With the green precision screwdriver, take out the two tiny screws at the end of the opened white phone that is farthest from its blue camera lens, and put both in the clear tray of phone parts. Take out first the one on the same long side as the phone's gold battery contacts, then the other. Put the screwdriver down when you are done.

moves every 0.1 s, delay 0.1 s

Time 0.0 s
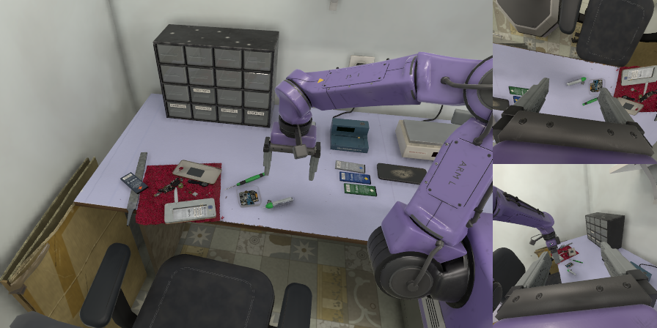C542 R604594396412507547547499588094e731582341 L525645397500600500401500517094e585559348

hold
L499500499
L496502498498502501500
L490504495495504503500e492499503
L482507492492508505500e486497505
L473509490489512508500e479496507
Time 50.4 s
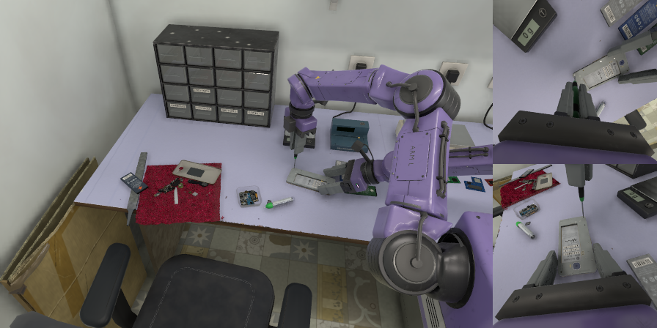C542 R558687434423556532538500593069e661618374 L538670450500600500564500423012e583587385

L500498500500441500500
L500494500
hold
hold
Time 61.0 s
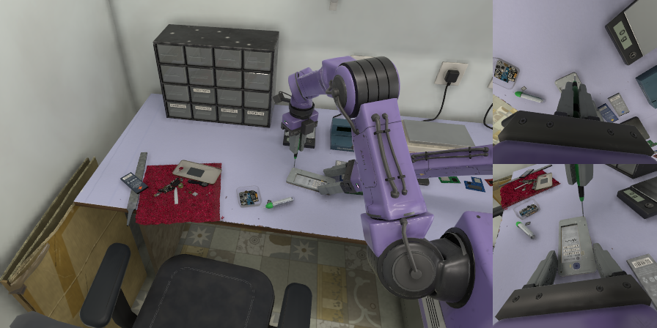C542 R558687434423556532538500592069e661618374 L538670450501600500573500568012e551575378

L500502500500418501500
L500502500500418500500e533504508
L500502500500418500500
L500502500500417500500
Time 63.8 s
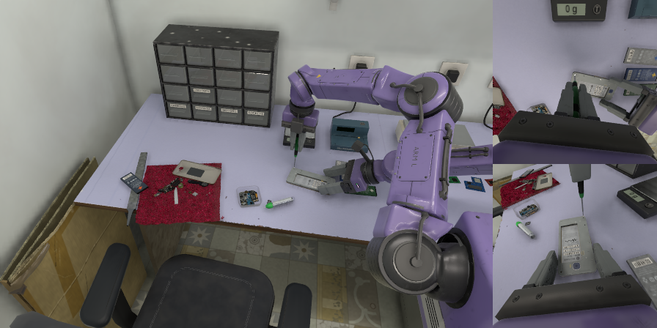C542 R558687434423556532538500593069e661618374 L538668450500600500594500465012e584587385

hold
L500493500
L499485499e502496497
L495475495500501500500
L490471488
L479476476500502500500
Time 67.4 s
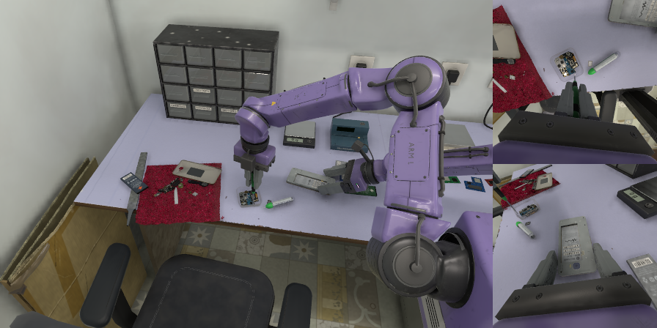C542 R558687434423556532538500593069e661618374 L505668412500600500589500454012e574577380

hold
L500499497
L500499497
L500499496
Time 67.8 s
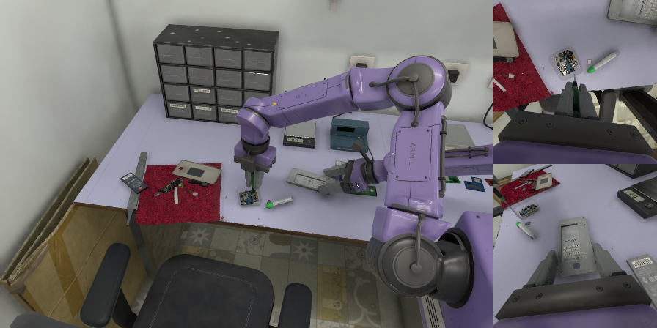C542 R558687434423556532538500593069e661618374 L505668411500600500589500454012e574577380

L501499496
hold
L501499497
L501499497
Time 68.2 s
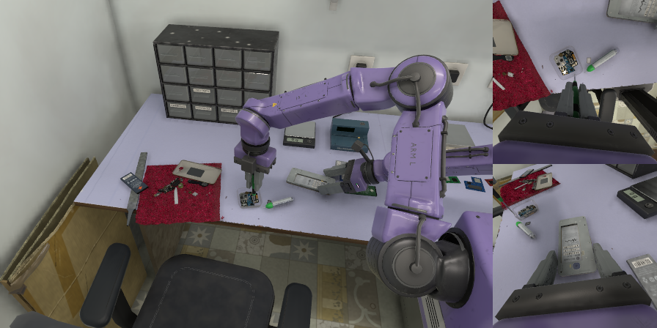C542 R558687434423556532538500593069e661618374 L505668410500600500589500454012e574576379

L501499497
L501499497
L500499497
L500498496
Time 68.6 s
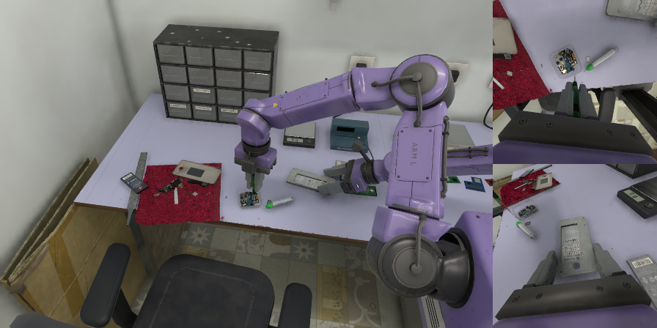C542 R558687434423556532538500593069e661618374 L505668409500600500589500454012e575576379

L500494496
L501493497
hold
hold
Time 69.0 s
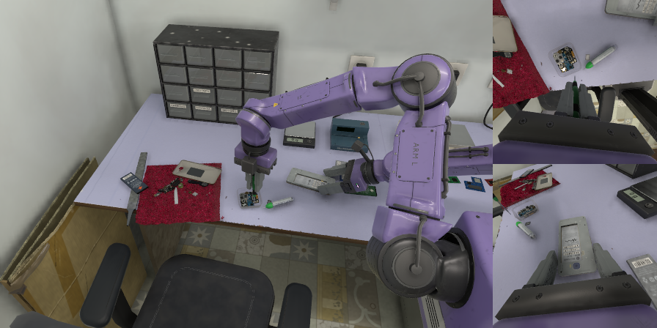C542 R558687434423556532538500592069e661618374 L505666408500600500589500454012e575575378

L500499500
hold
hold
L500496500500523500500
L500493500500545500500e496491492
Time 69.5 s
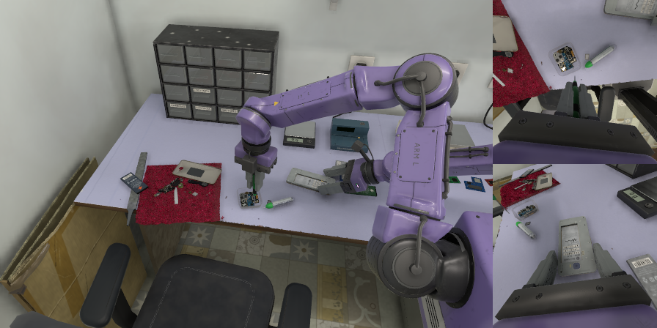C542 R558687434423556532538500592069e661618374 L505666408500600499587500451012e575575377

L501490501500564499500e494488488
L503489502500571499500e493487487
L506488506500572499500e494486485
L509487510500573500500e494485484
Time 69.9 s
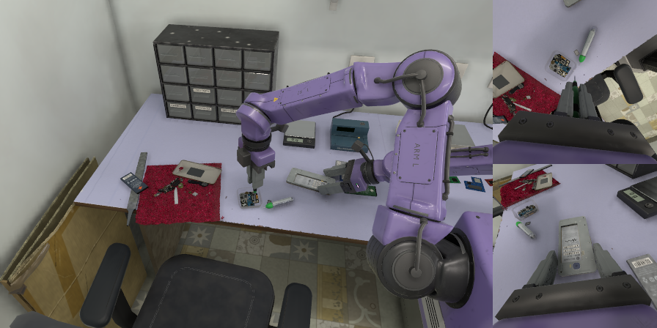C542 R558687434423556532538500593069e661618374 L506663409500600500533500406012e573571374

L512488513500573500500e494487485
L515491516500574500500e494488486
L518494519500573500500e493490488
L520497522500573500500e491491489
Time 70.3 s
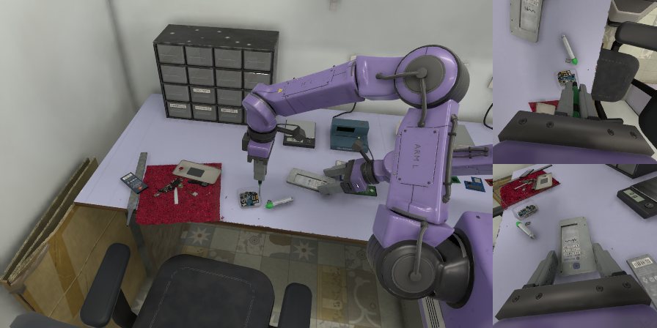C542 R558687434423556532538500592069e661618374 L510659413500600500456500410012e571567369

L521499523500573500500e489492491
L521499524500573500500e487493492
L521499524500573500500e486494493
L522500524500573499500e484495494
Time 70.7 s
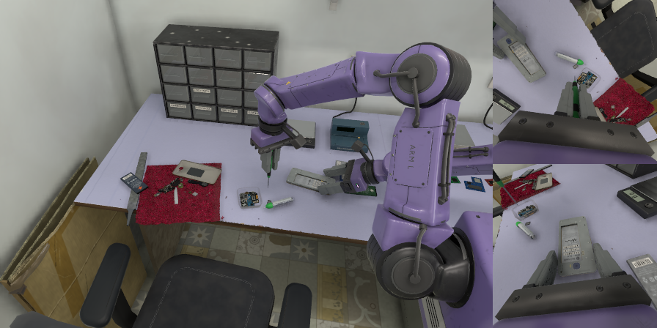C542 R558687434423556532538500592069e661618374 L517659420500600500405500469012e568564366

L522500524500573499500e482496494
L522500523500573500500e481497495
L521500523500573500500e479498496
L521500523500574500500e478500498
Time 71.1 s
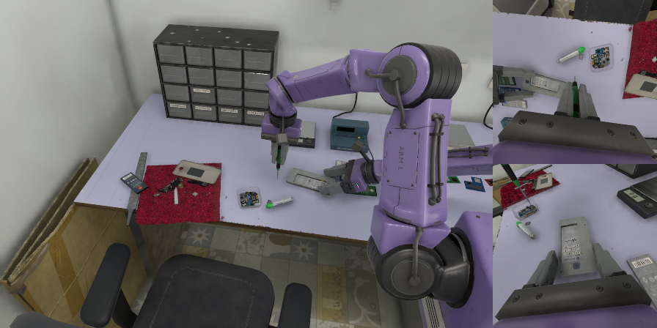C542 R558687434423556532538500593069e661618374 L524659428500600500411500546012e562563365

L520502522500574500500e476502500
L518504521500573499500e475503501
L516507517500573499500
L513509514500573499500
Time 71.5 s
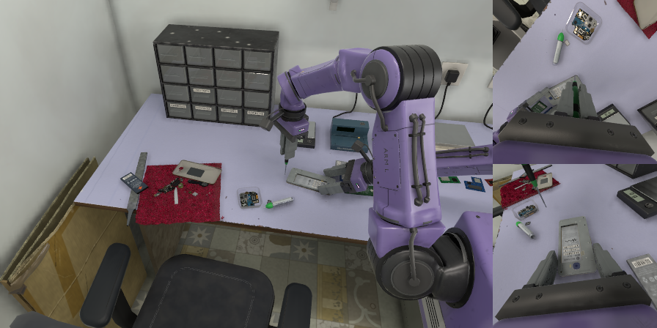C542 R558687434423556532538500593069e661618374 L530660434500600499472501596012e554564365

L509512510501573500500
L506513507501573500500
L503513504501573500500
L502512502500573500500
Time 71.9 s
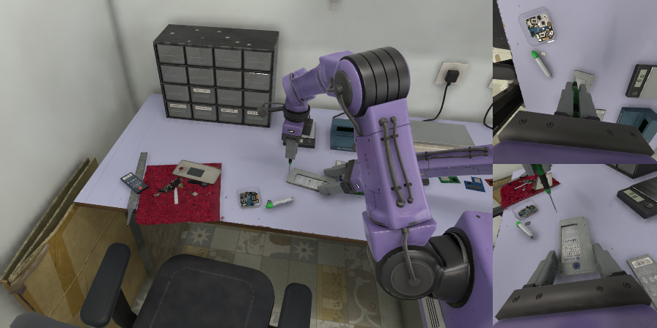C542 R558687434423556532538500593069e661618374 L532664437500600500549501587012e543567365

L501510501500573499500e464513495
L500509500500569499500
L500506500500551500500
L500503500500529500500
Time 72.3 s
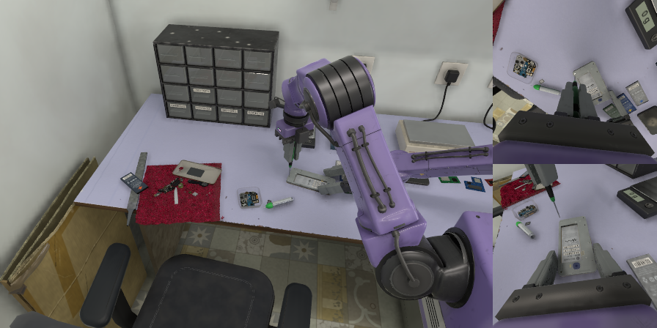C542 R558687434423556532538500593069e661618374 L532667437500600500595500531012e532571364

hold
L501500500500503500500
hold
hold
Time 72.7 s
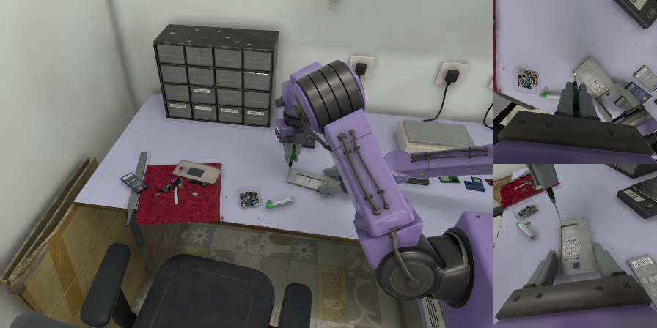C542 R558687434423556532538500592069e661618374 L532668437500600500598500521012e531572364

L500504500
L499507499
L499508499
L499507499500496500500
L500504500500475500500
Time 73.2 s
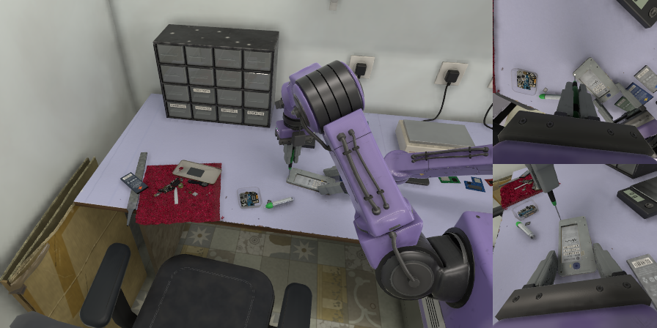C542 R558687434423556532538500592069e661618374 L532670437500600500598500521012e531572365

L500502500500451500500
L500502500500431500500
L500502500500422500500
L500502500500419501500
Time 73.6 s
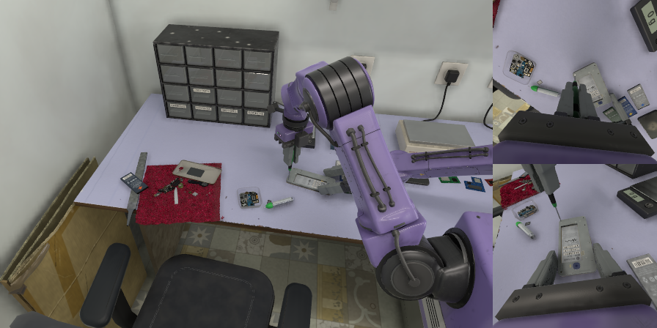C542 R558687433423556532538500592069e661618374 L532670437500600500583500556012e536570366

L500502500500418501500e544495513
L500502500499417501500
R501500500 L500502500499417500500
L499502500499417500500
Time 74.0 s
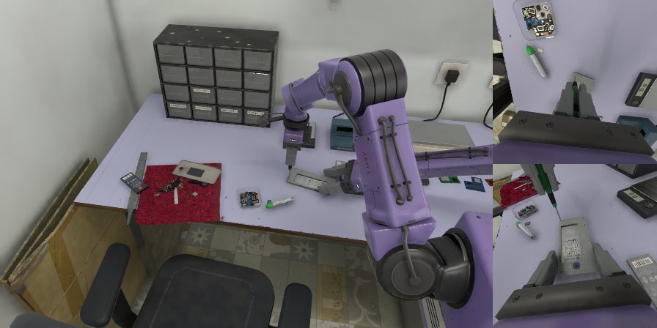C542 R558687433423556532538500592069e661618374 L532670437500600500510500599012e548568369

L499502500500417500500e539505513
L500502500500417501500
L500502500500417501500
L500502500499418501500
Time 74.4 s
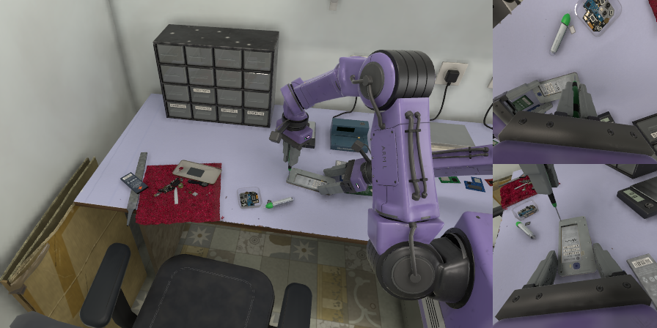C542 R558687433423556532538500592069e661618374 L532670437501600500421500562012e563569373

L500502500499418500500
L500502500500418500500e529512511
L500502500500417501500
L500502500500417501500
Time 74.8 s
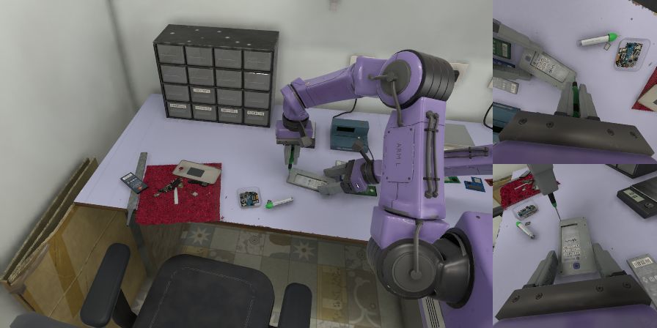C542 R558687433423556532538500592069e661618374 L532670437501600500401501489012e569572375

L500502500499417501500
L500502500500417500500e521514508
L500502500500417500500
L500502500500418501500
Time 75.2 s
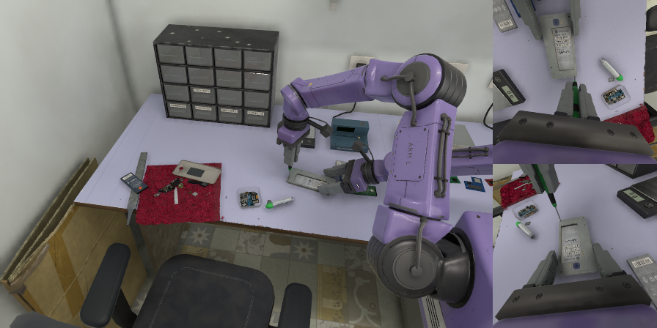C542 R558687433423556532538500592069e661618374 L532670437500600500446500416012e576575378

L500502501500418501500e517514507
L500502501500418501500
L499502500500417501500
L500502500500417500500e506506503
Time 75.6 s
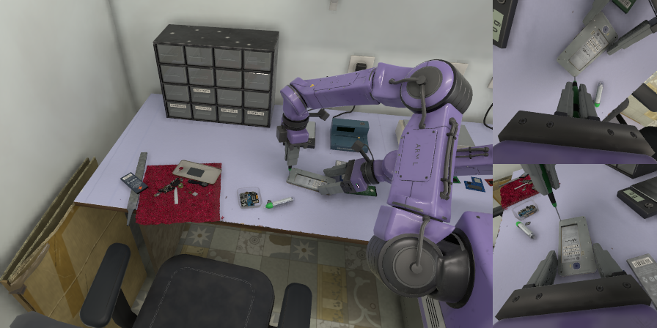C542 R558687433423556532538500592069e661618374 L532670437500600500541500409012e583580380

L500502500500421500500
L500498500500442500500
R500500500 L500495500500466501500
L500494500
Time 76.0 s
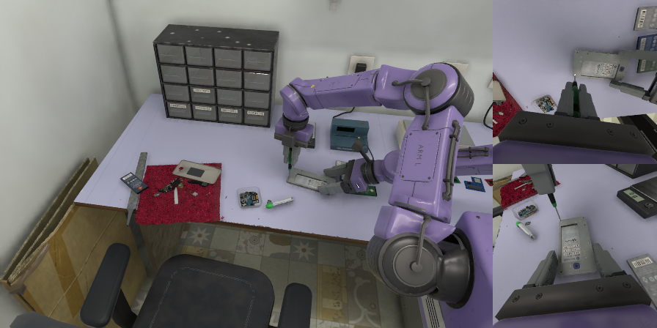C542 R558687433423556532538500592069e662618374 L532670437500600500593500464012e584581380

hold
hold
hold
hold
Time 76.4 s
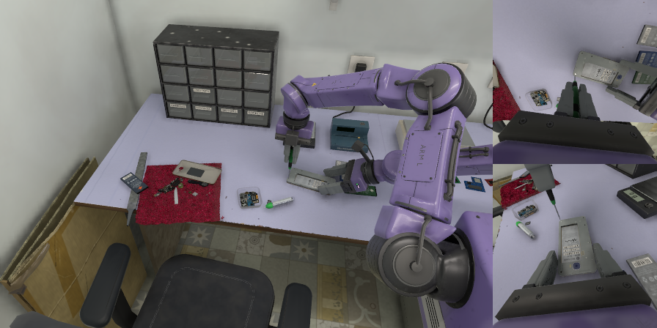C542 R558687434423556532538500592069e661618374 L532668437500600500596500471012e584580380

L500500500500525499500
L501500500500549499500
L501500500500571499500e488490496
L500499500500579500500
L500500500500581500500
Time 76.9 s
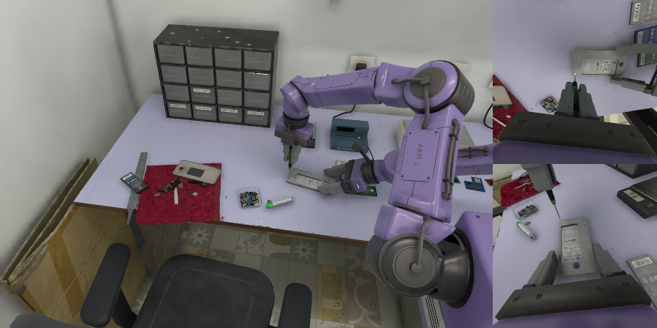C542 R558687434423556532538500592069e661618374 L532668437500600500570500429012e581578379

L500500500500582500500e485489494
L500500500500582500500
L500500500500582500500
L501500500500582500500
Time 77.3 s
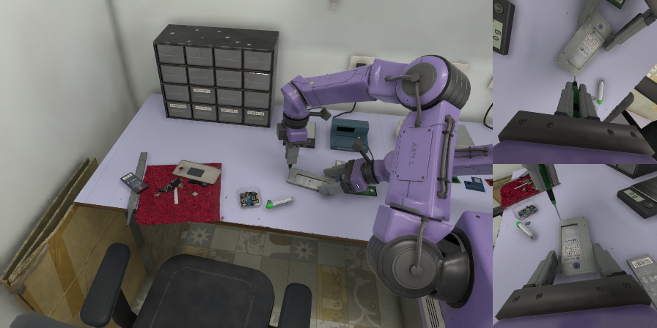C542 R558687434423556532538500592069e661618374 L532668437500600500489500401012e576574377

L500500500500581500500e479489493
L500500500500581500500
L500500499500582500500
L500500500500582500500
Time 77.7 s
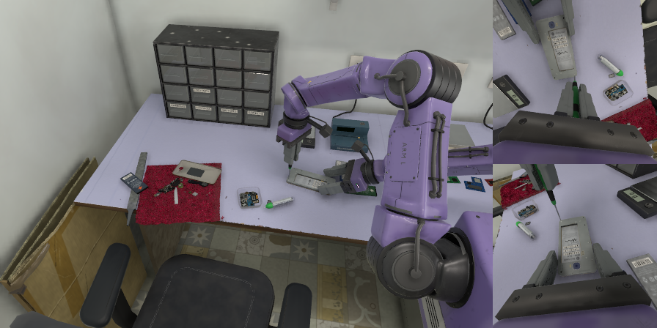C542 R558687433423556532538500593069e661618374 L532669437500600500416500446012e568571374

L500500500500582500500
L500500500500582500500e470494491
L500499500500582500500
L500499500500582500500
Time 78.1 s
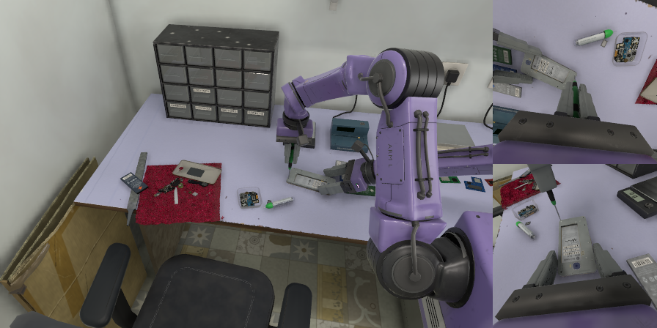C542 R558687433423556532538500593069e661618374 L532669437500600500405500531012e559568371

L500499500500581500500
L500500500500581500500
L500500500500581500500
L500500500500582500500
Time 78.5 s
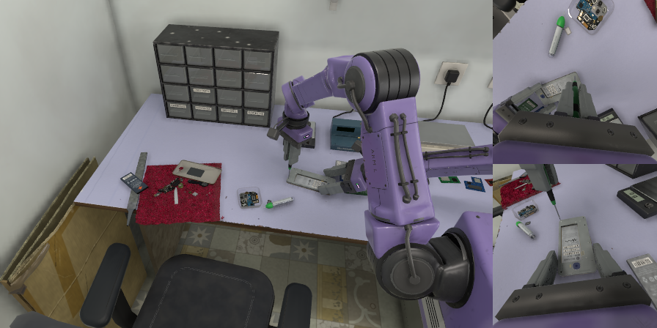C542 R558687433423556532538500593069e661618374 L532669437500600500464500593012e547568368

L500500500500582500500
L500500500500582500500e462510490
L500500500500581500500
L501500501500581500500
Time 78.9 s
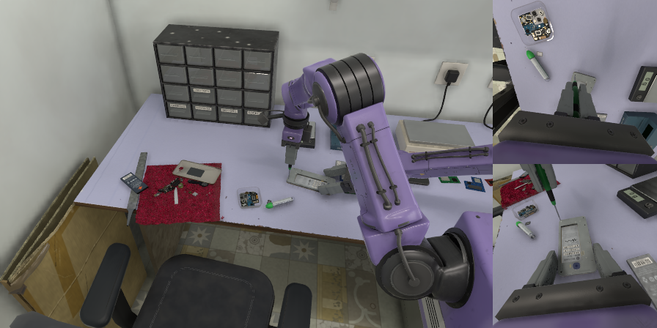C542 R558687433423556532538500593069e661618374 L532669437500600500550500586012e534571365

L501500501500577500500
L500501501500557500500
L500502500
L500504500
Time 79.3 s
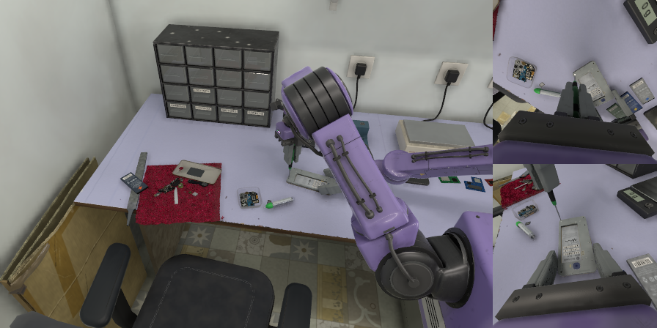C542 R558687433423556532538500593069e661618374 L532669437500600500596500527012e524576363

L501504499500499500500
L501503499500476500500
L500502499500451500500
L500502500500431500500
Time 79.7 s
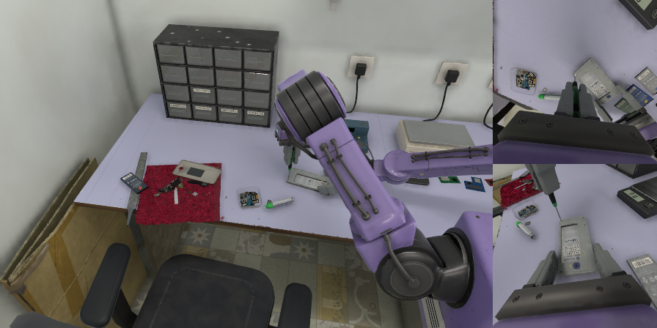C542 R558687433423556532538500592069e661618374 L532670437500600500595500532012e527574364

L500502500500422500500
L500502500500419500500
L500502500500418500500
L499502500500417501500
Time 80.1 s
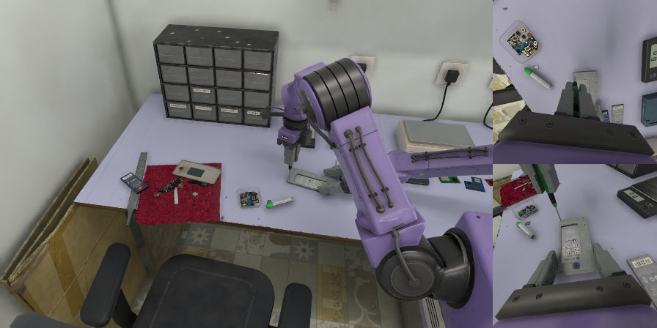C542 R558687433423556532538500592069e661618374 L532670437500600500542500591012e538570366

L499502500499417501500
L500502500499417501500
L500502500500417500500e543499513
L500502500500417500500
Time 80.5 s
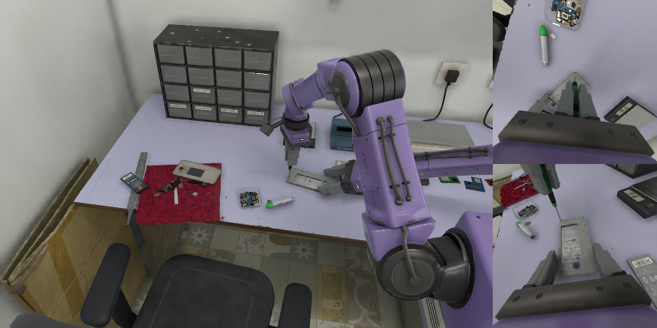C542 R558687433423556532538500592069e661618374 L532670437500600500456500590012e551568370

L500502500500417500500
L500502500499418500500
L500502500499418500500
L500502500499418500500
